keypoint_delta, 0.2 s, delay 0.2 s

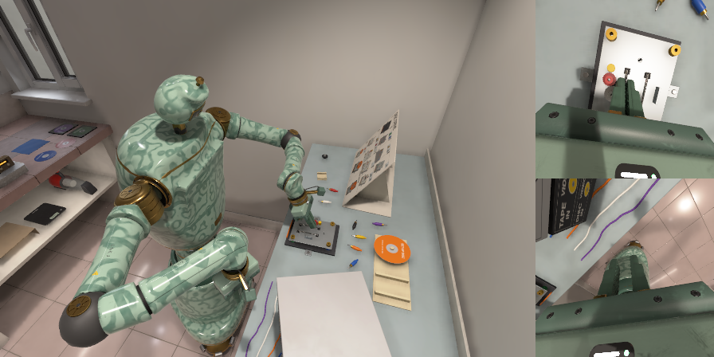R -111 723 398, 0 100 1, -74 0 -67, 18. L 125 813 718, 39 91 -13, -32 0 -95, 3. Base. Camera 857, -3 63 78, 100 5 0

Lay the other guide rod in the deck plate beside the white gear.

R500500500 L504501498491504508489504500 B500500500
